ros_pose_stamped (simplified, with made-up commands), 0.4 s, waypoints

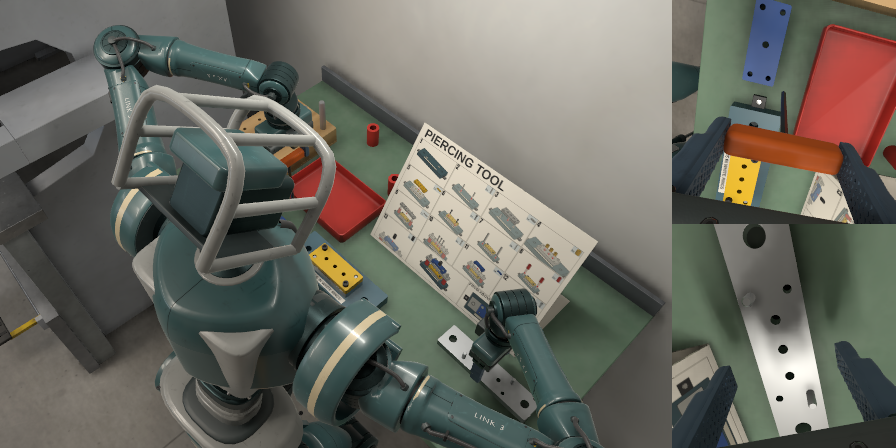R 324 -332 58, 0 -1 -100, -99 13 0, 76. L 346 214 229, 1 1 -100, 99 -10 1, 79. Base. Camera -225 -448 1160, 44 41 -80, 66 -75 -2
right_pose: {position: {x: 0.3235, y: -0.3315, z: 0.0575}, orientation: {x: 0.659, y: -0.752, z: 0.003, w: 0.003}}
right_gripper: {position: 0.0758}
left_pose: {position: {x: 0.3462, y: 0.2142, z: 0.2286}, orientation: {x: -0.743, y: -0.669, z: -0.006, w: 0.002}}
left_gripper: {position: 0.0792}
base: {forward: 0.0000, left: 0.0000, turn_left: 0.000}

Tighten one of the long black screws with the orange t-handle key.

right_pose: {position: {x: 0.3236, y: -0.3317, z: 0.0572}, orientation: {x: 0.659, y: -0.752, z: 0.003, w: 0.003}}
left_pose: {position: {x: 0.3010, y: 0.0765, z: 0.2322}, orientation: {x: -0.740, y: -0.673, z: -0.002, w: -0.003}}
left_gripper: {position: 0.0697}
base: {forward: 0.0000, left: 0.0002, turn_left: 0.000}
